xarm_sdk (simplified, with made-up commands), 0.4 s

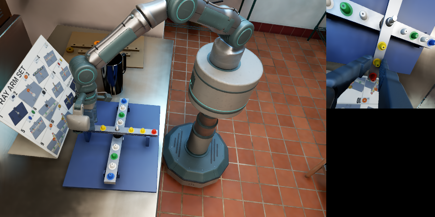R 547 516 1001, -3 18 -98, -12 98 18, 22. Base. Camera 262 1022 1777, 3 -65 -76, -98 -15 10
arm.set_servo_cartesian([546.6, 515.8, 1000.5, 169.7, -0.5, -172.7])
arm.set_gripper_position(210)
base.move(0.0, 0.0, 0.0)

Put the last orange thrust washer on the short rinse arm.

arm.set_servo_cartesian([569.1, 483.4, 1046.4, 170.0, 0.1, -176.5])
base.move(-0.1, -0.1, 0.0)
